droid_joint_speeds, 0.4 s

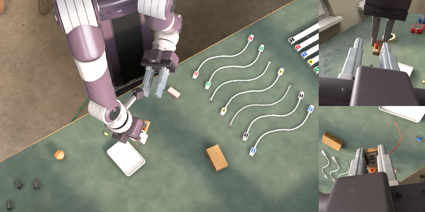R joints 11 37 32 93 54 22 -11, 460 -194 1024, 13 29 -95, -75 -59 -29, 21. L joints -46 74 8 128 6 -114 -19, 378 -109 1090, 76 -65 -9, -63 -68 -36, 30. Torso joints 907. Camera 912 -329 2270, -37 17 -91, 45 89 -2

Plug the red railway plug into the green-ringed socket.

[-0.04, 0.33, -0.19, -0.09, -0.65, -0.12, 0.04, 1.00, 0.00, -0.17, 0.26, -0.09, 0.00, -0.01, 0.00, 0.68, -0.008]
